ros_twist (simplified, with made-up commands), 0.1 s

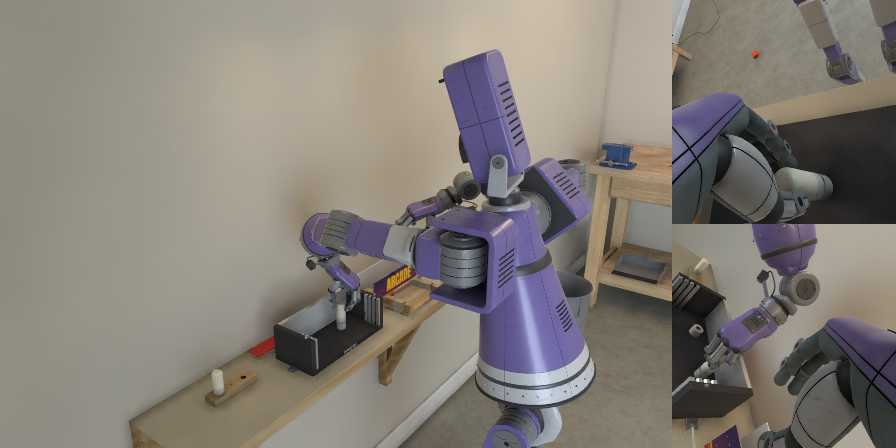R 391 -211 264, 36 11 -93, 56 77 31, 44, tips 15 17 124, 24 76 125, 6 76 125, -10 40 66. L 501 -13 90, 26 -1 -97, 83 51 22, 20, tips 20 -29 124, 23 -65 125, 6 -63 125, -10 -43 55. Base. Camera -498 1185 941, 60 -71 -36, -77 -64 -3

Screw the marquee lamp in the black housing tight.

right_twist: {linear: {x: 0.000, y: 0.000, z: 0.000}, angular: {x: 0.00, y: 0.00, z: 0.00}}
right_gripper: {position: 0.044}
right_thumb: {thumb_x: 0.000, thumb_y: 0.000, thumb_z: 0.000}
right_index: {index_x: 0.000, index_y: 0.000, index_z: 0.000}
right_middle: {middle_x: 0.000, middle_y: 0.000, middle_z: 0.000}
right_ring: {ring_x: 0.000, ring_y: 0.000, ring_z: 0.000}
left_twist: {linear: {x: 0.000, y: 0.000, z: 0.000}, angular: {x: 0.07, y: 0.04, z: -0.19}}
left_gripper: {position: 0.005}
left_thumb: {thumb_x: 0.000, thumb_y: 0.000, thumb_z: 0.000}
left_index: {index_x: 0.000, index_y: 0.000, index_z: 0.000}
left_middle: {middle_x: 0.000, middle_y: 0.000, middle_z: 0.000}
left_ring: {ring_x: 0.000, ring_y: 0.000, ring_z: 0.000}
cmd_vel: {linear: {x: 0.000, y: 0.000}, angular: {z: 0.00}}
